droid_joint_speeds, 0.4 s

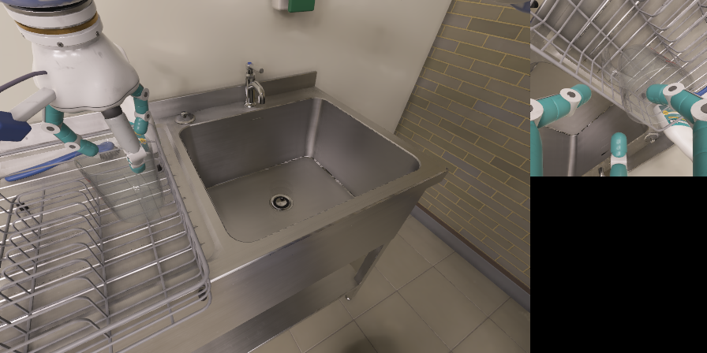R joints -4 34 -34 4 -4 -36 56, 605 423 503, 26 0 -97, 93 27 25, 62, tips 0 -39 147, 34 20 147, -34 20 146. Torso joints 599. Camera 269 386 704, 64 -36 -67, -47 -88 2

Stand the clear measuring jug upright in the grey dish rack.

[-0.03, -0.01, 0.01, 0.03, -0.04, -0.04, -0.02, 0.56, 0.000, 0.000, 0.000, 0.000, 0.000, 0.000, 0.000, 0.000, 0.000, 0.000]
